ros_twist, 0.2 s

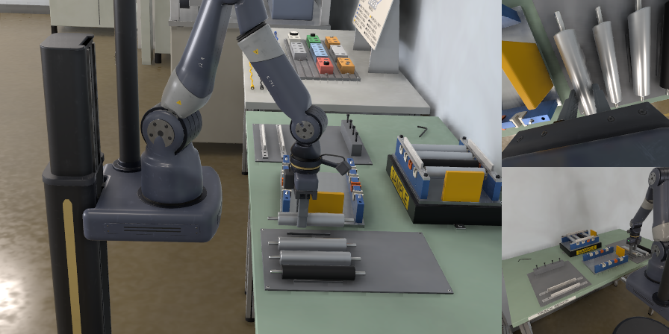R 357 -109 50, -1 0 -100, 0 -100 0, 29. Base. Camera 181 -1448 756, 4 92 -40, 100 -3 4

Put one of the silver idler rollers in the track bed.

twist: {linear: {x: 0.015, y: 0.076, z: 0.184}, angular: {x: 0.01, y: -0.02, z: -0.02}}
gripper: {position: 0.000}
cmd_vel: {linear: {x: 0.000, y: 0.000}, angular: {z: 0.00}}
